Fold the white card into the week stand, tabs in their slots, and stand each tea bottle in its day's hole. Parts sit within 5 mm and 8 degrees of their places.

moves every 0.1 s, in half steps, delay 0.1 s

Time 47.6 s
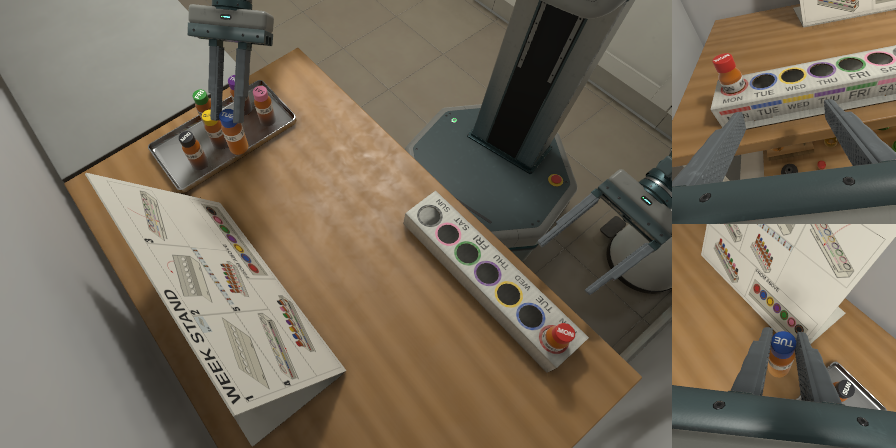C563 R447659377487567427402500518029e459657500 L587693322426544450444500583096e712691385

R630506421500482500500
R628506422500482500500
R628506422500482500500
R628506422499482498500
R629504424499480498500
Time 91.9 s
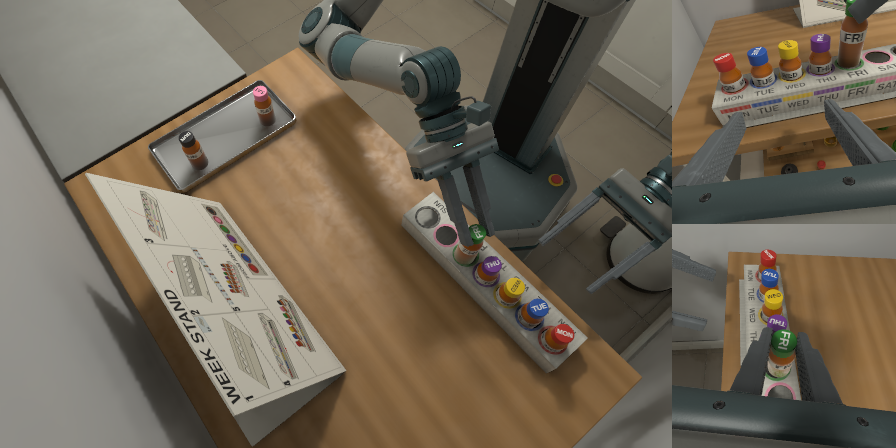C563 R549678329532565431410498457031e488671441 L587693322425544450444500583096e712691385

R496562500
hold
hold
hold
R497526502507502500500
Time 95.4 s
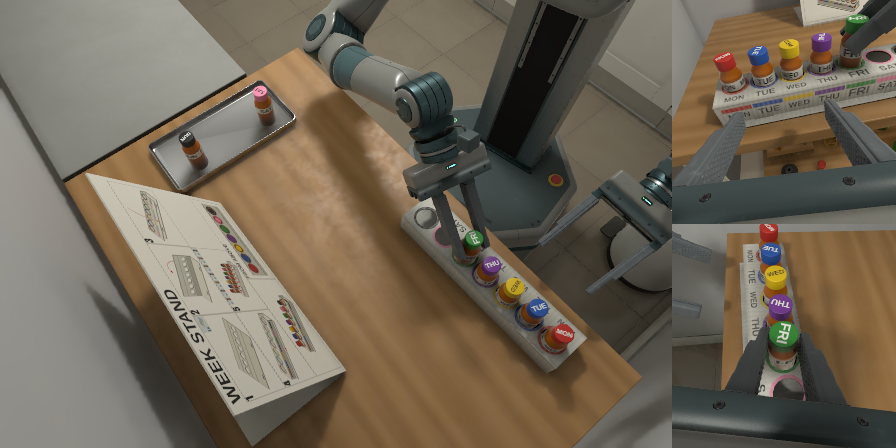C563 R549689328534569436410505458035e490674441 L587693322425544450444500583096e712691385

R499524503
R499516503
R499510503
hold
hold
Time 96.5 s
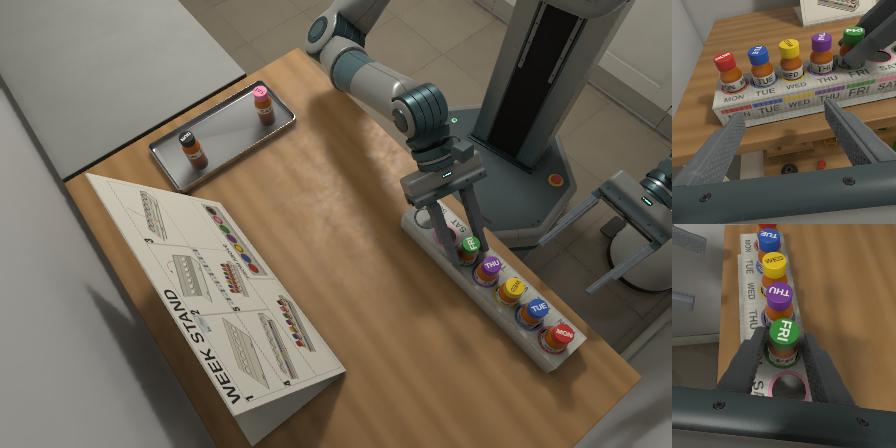C563 R549694328535569437410507458045e490676443 L587693322425544450444500583096e712691385

R499458505
R498428508
R494408513500500500497
R477398528500504500500
R456406547501508502500
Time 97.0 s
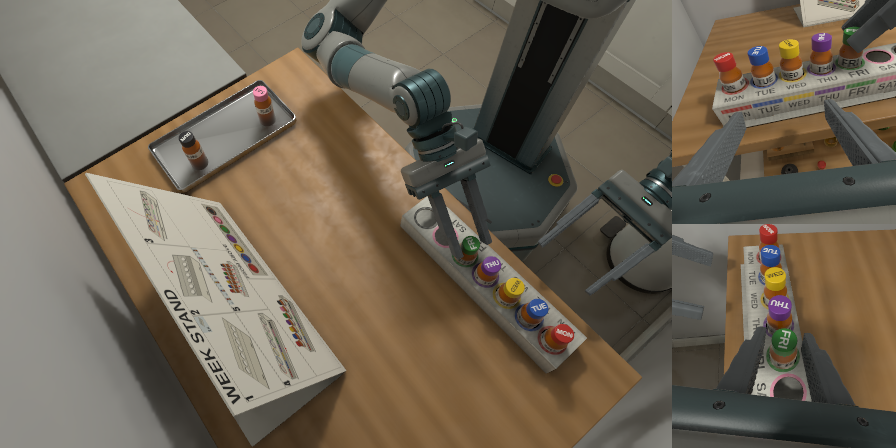C563 R548683329534569436410506458042e487670440 L587693322425544450444500583096e712691385

R429436571501514502500
R407466589501520502500
R394488599501522502500
R388498605501524502500
R386502606501524502500
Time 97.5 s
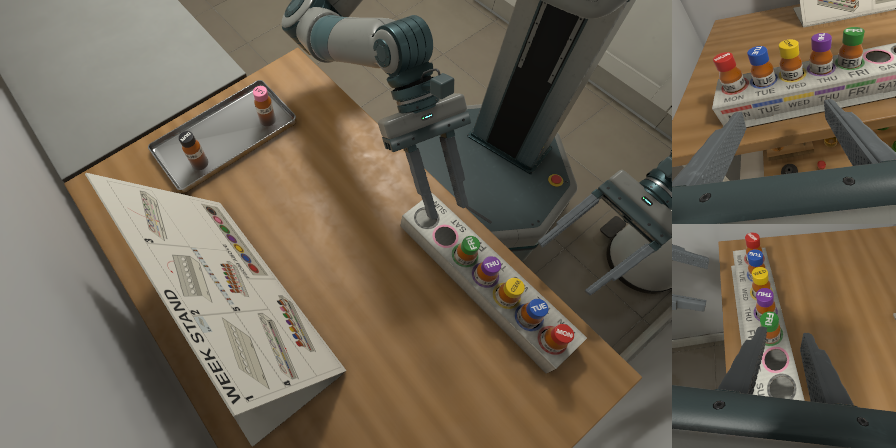C563 R535673342528570434406506467042e478667450 L587693322425544450444500583096e712691385

R386504606501524502500
R386504606499524503500
R386504609501524502500
R386504609502524503500
R386502609502524503500
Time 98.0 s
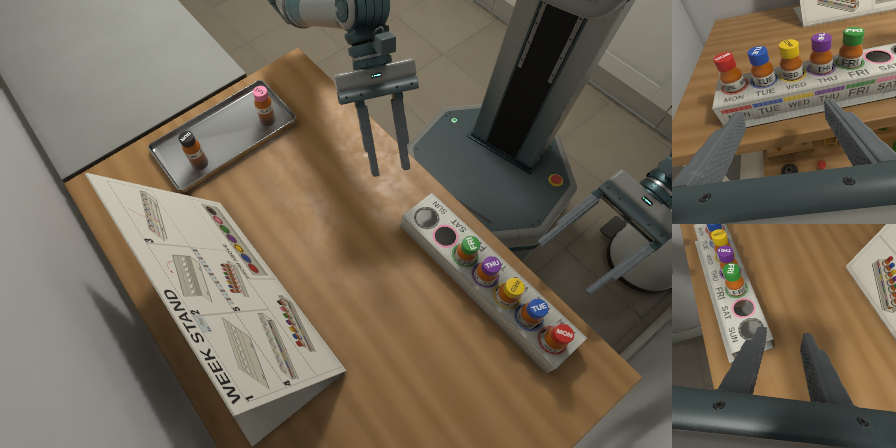C563 R510674364514570430401505484042e466668480 L587693322425544450444500583096e712691385

R387502608502524503500
R386502606499524503500
R387502608501524502500
R387504608501526502500
R387502608502526503500
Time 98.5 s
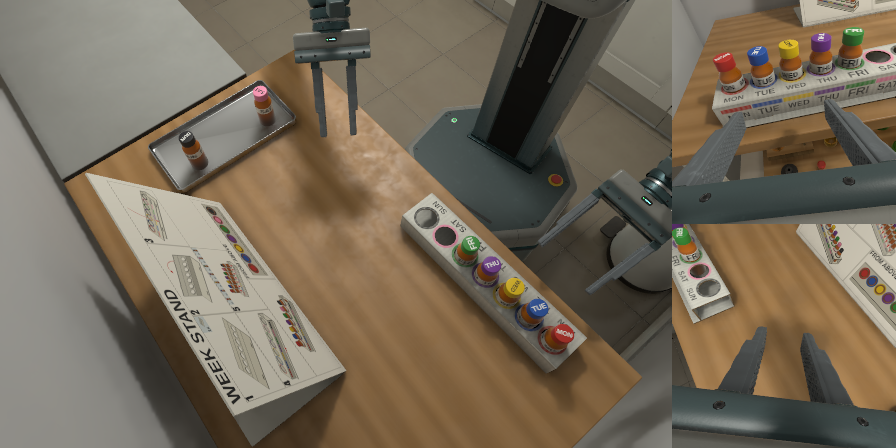C563 R488675385502570429400503501042e461663509 L587693322425544450444500583096e712691385

R387502608502526503500
R387502608500524504500e504434642
R391502606499524503500e510426641
R397500600499522503500
R407500589501520502500
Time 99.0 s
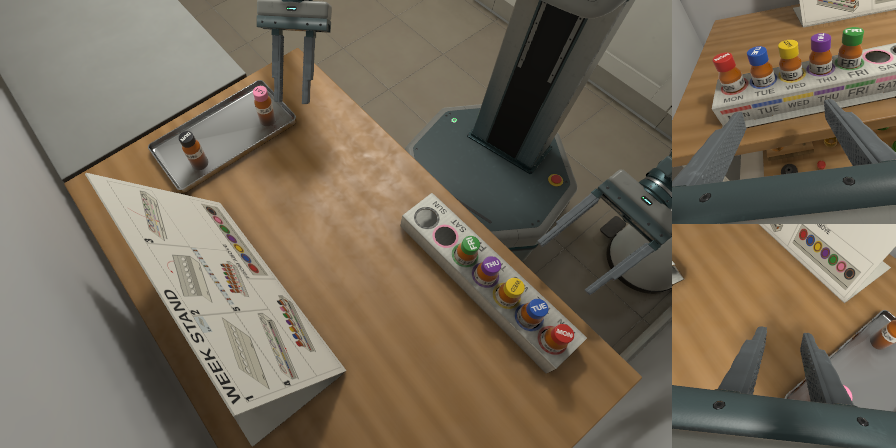C563 R465676406488571430402501518042e463650537 L587693322425544450444500583096e712691385

R423500574501516502500
R439500558501514502500
R463498536
R482498520
R495498508
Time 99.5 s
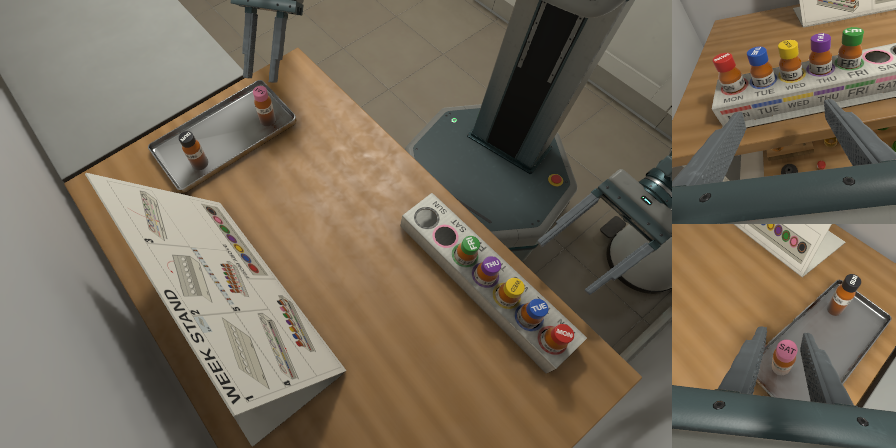C563 R452676418481571432404501527042e465641548 L587693322425544450444500583096e712691385

hold
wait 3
R504498500
R504500500
hold
hold
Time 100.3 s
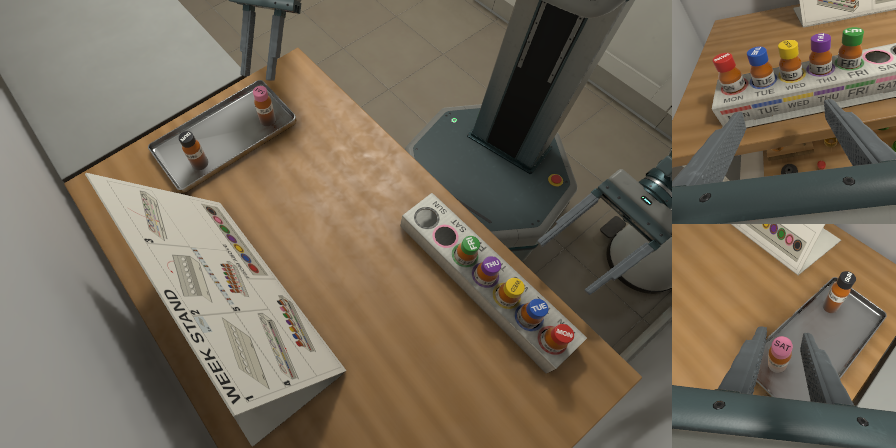C563 R452676419480571432404500528042e465640549 L587693322426544450444500583096e712691385

R503498501
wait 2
R501510497
R499524491
R499540487
R498544485
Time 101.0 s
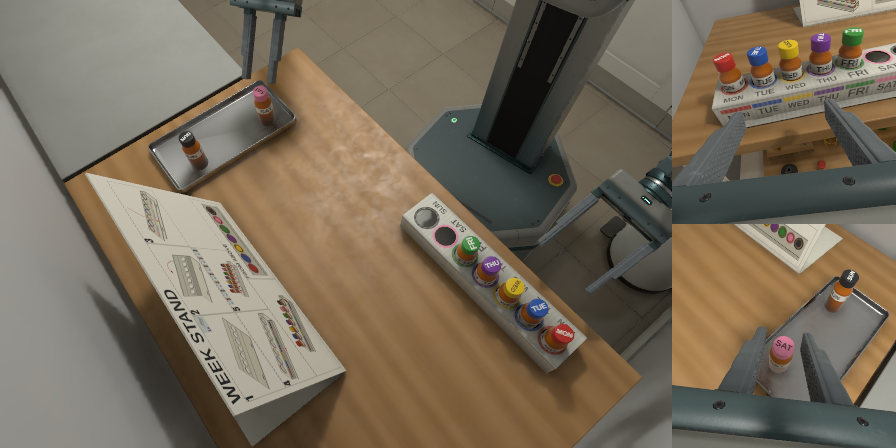C563 R452679418481571432404500528042e465643548 L587693322426544450444500583096e712691385

R499542487
R499534491
R500522496
hold
hold
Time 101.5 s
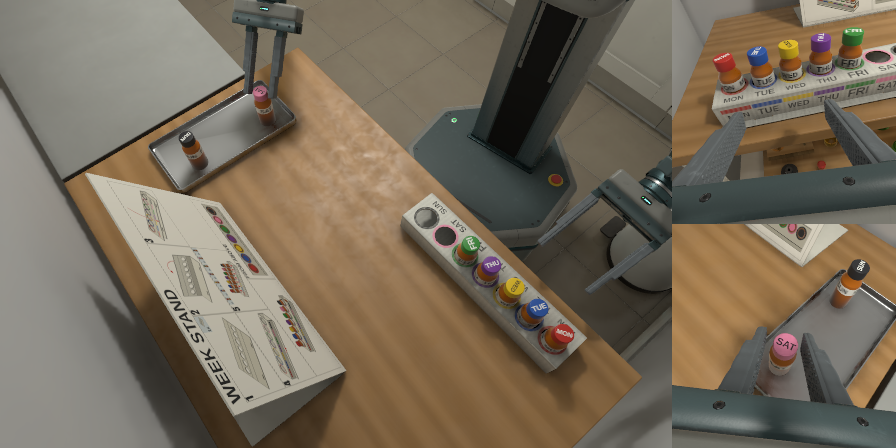C563 R451686416481571432404500528042e466647546 L587693322426544450444500583096e712691385

R502500499500500500470
hold
hold
hold
R501496502
R501478502
